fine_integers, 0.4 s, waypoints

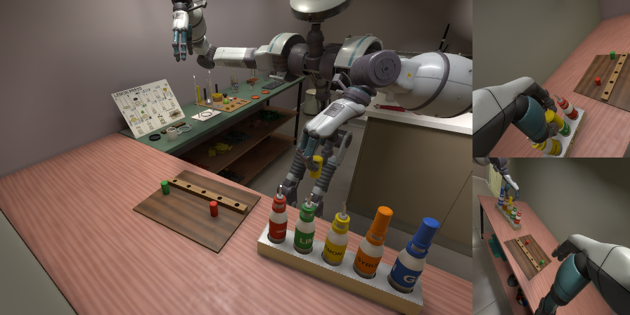R 538 -363 516, 0 0 -100, 74 68 0, 119, tips 21 -14 152, 30 130 154, 6 130 155. L 609 377 318, 0 0 -100, -98 21 0, 21, tips 21 -38 153, 34 -80 154, 9 -79 153. Base. Camera 1130 661 677, -55 -66 -52, -75 66 -4
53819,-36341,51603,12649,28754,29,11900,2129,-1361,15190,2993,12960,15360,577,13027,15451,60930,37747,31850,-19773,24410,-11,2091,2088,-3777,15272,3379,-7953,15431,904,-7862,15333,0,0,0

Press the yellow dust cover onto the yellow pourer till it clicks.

53852,-36358,51610,12648,28751,1,11900,2125,-1353,15192,2996,12954,15362,572,13023,15453,63655,46710,34415,-19969,24286,49,605,2228,-4741,15052,3277,-7317,15264,896,-7573,15232,14,3,0
